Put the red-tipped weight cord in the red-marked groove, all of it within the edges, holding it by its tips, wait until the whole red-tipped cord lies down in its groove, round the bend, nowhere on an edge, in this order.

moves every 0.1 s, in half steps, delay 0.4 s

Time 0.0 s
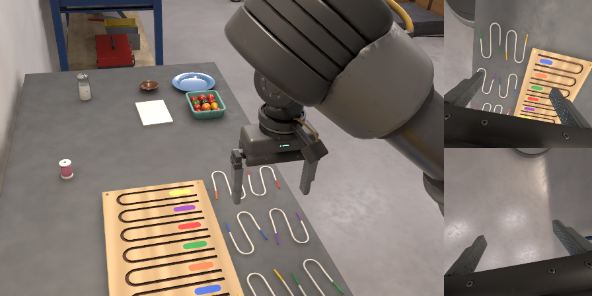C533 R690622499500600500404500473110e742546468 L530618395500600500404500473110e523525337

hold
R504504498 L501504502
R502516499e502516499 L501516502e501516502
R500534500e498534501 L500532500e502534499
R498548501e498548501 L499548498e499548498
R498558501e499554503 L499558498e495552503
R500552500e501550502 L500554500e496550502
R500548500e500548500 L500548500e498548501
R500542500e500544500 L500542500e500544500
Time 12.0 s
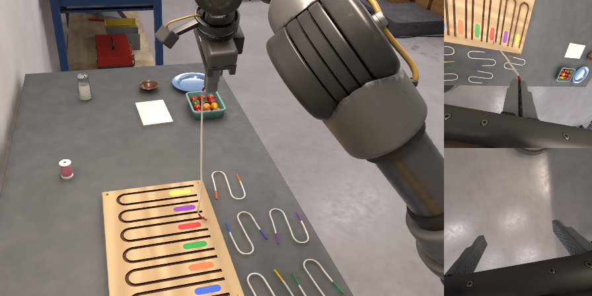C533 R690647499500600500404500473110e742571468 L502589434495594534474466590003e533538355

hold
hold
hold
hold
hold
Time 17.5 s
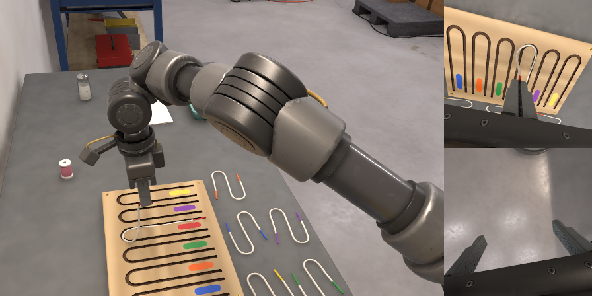C533 R690647499500600500404500473110e742571468 L474645417508600503473500596003e517563372

L558558514503500489500
L553552514502500492500
L543538513
L535524510501500497500
L524510507
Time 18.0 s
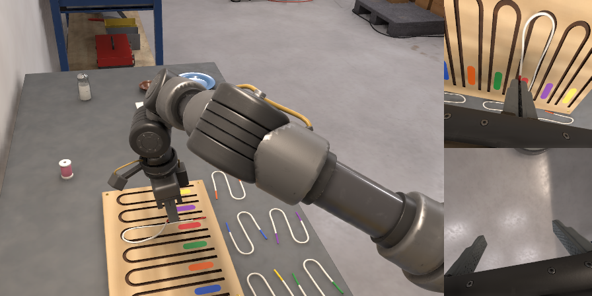C533 R690647499500600500404500473110e742571468 L487658420517598505472500596003e512571367

L515502503
hold
hold
L500500500
hold
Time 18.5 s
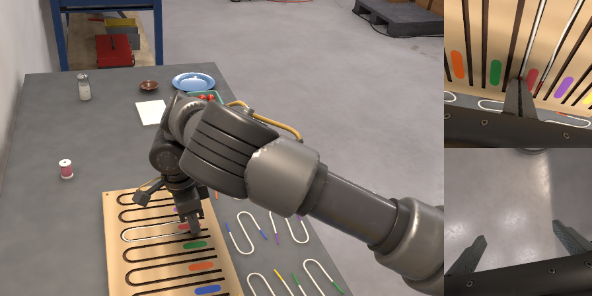C533 R690647499500600500404500473110e742571468 L498667423521598506472500596003e510575366

hold
L500498500500500500538
hold
hold
hold
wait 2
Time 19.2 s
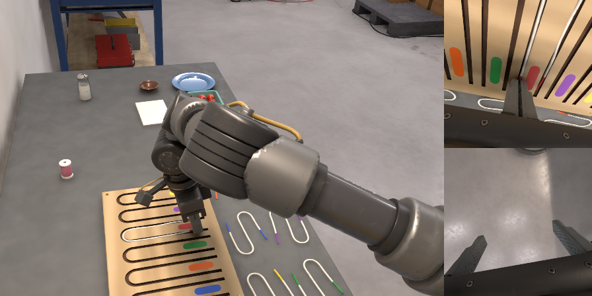C533 R690647499500600500404500473110e742571468 L498667423521598506472500596003e510575366

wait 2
L500496500
L500486500
L500466500
L502444499
L502424499
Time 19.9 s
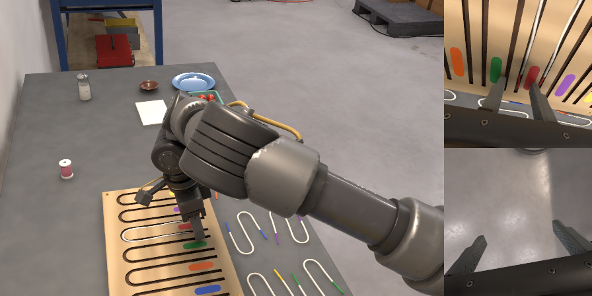C533 R690647499500600500404500473110e742571468 L498667423521598506472500596041e510575366

L502410499
L500408500
L500416500
L500434500
L500456500
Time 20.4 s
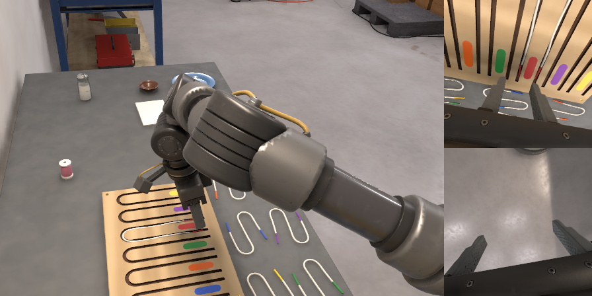C533 R690647499500600500404500473110e742571468 L498657423521598506472500596041e512570364

L500476500
L500490500
hold
hold
hold
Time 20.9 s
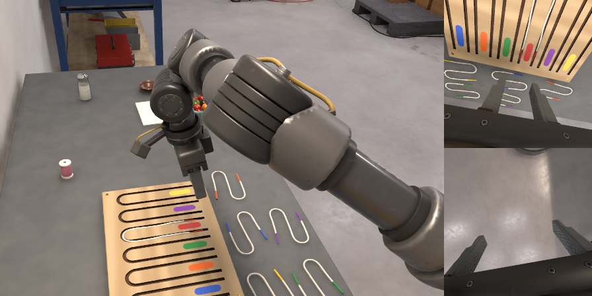C533 R690647499500600500404500473110e742571468 L498639423521598506472500596041e518560365

hold
hold
hold
hold
hold
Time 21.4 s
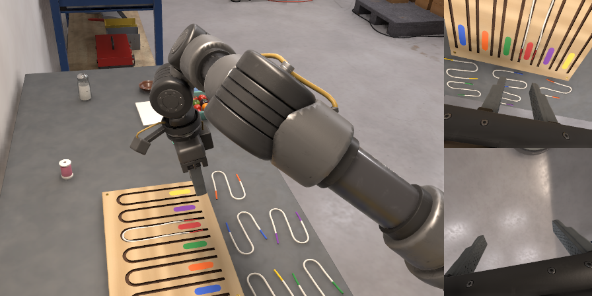C533 R690647499500600500404500473110e742571468 L498637423521598506472500596041e518559365

hold
hold
hold
hold
hold
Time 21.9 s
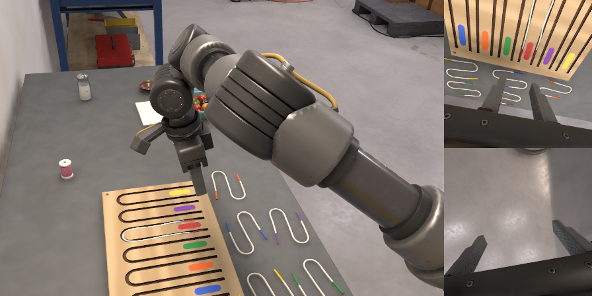C533 R690647499500600500404500473110e742571468 L498637423521598506472500596041e518559365

hold
hold
hold
hold
hold
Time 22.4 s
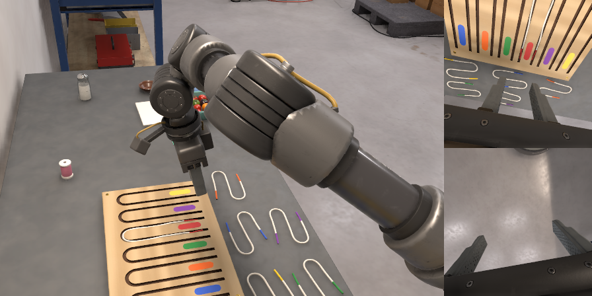C533 R690647499500600500404500473110e742571468 L498637423521598506472500596041e518559365

done
